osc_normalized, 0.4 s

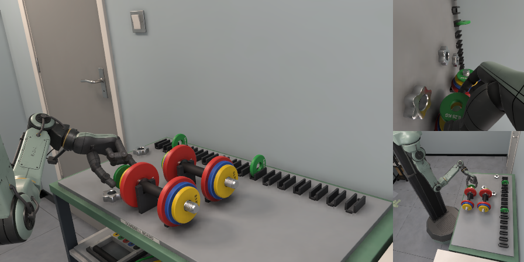R 311 328 88, 49 -58 -65, 81 58 8, 41, tips 19 16 149, 19 97 150, 8 54 76, -13 51 67. Base. Camera 387 -696 554, 13 93 -33, 98 -17 -8

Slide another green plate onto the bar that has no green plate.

[0.035, -0.048, -0.004, 0.000, 0.000, 0.000, 0.56, 0.000, 0.000, 0.000, 0.000, 0.000, 0.000, 0.000, 0.000, 0.000, 0.000, 0.000, 0.000, 0.000, 0.000, 0.000]
